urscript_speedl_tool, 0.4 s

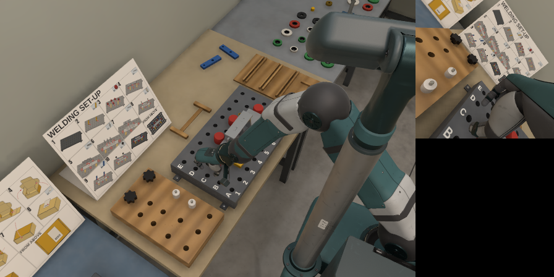R 4 1108 698, 7 99 10, -86 0 52, 22, tips 16 21 124, 15 73 125, 6 43 74. Base. Camera 2050, 0 80 60, 100 0 0

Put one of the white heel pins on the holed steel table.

speedl(in_tool([0.202, -0.001, 0.015, -0.01, 0.24, -0.04]), a=5)
rq_move(196)
set_thumb([0.000, 0.000, 0.000])
set_index([0.000, 0.000, 0.000])
set_middle([0.000, 0.000, 0.000])
set_base([0.000, 0.000, 0.000])
